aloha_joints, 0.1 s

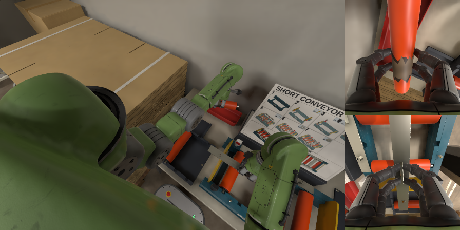R joints -13 -43 85 74 114 155 -53, 388 -126 163, 0 0 -100, -100 0 0, 0, tips 18 -9 145, 18 6 146, -18 7 146, -18 -9 146. L joints -6 33 38 27 32 -108 62, 686 142 132, 15 3 -99, -92 -36 -15, 42, tips 19 29 146, 18 -29 146, -18 -29 146, -18 29 146. Torso joints 760. Base. Camera 92 43 789, 44 34 -83, 60 -80 0
[-0.110, 0.575, 0.662, 0.463, 0.561, -1.890, 1.088, 0.34, 0.019, 0.029, 0.146, 0.018, -0.029, 0.146, -0.018, -0.029, 0.146, -0.018, 0.029, 0.146, -0.232, -0.757, 1.481, 1.290, 1.981, 2.711, -0.929, 0.00, 0.018, -0.009, 0.145, 0.018, 0.006, 0.146, -0.018, 0.007, 0.146, -0.018, -0.009, 0.146, 0.760, 0.000, 0.000, 0.000]

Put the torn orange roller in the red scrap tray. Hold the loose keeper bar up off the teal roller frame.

[-0.104, 0.809, 0.368, 0.407, 0.471, -1.659, 0.726, 0.22, 0.019, 0.001, 0.136, 0.018, 0.010, 0.129, -0.018, 0.011, 0.128, -0.018, -0.010, 0.128, -0.232, -0.763, 1.486, 1.293, 1.980, 2.713, -0.931, 0.00, 0.018, 0.016, 0.130, 0.018, -0.030, 0.119, -0.018, -0.028, 0.121, -0.018, 0.029, 0.119, 0.760, 0.000, 0.000, 0.000]
